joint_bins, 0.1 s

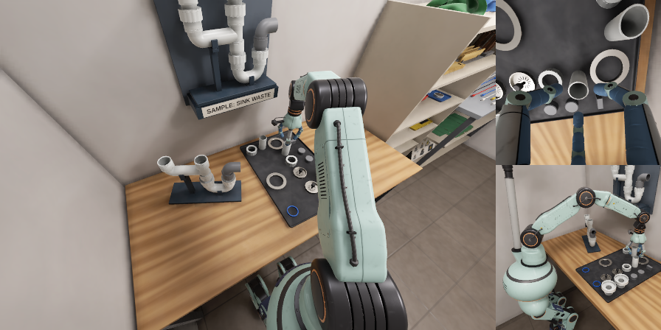R joints 30 46 66 5 61 11, 528 -314 113, -1 0 -100, 73 -68 -1, 55, tips 0 -36 146, 31 17 146, -31 18 146. Torso joints 246. Base. Camera 42 174 708, 56 -30 -78, -47 -88 0

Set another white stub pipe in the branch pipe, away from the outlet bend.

128 130 128 128 126 128 99 128 128 128 128 128 128 128 128 128 128 128 128 128
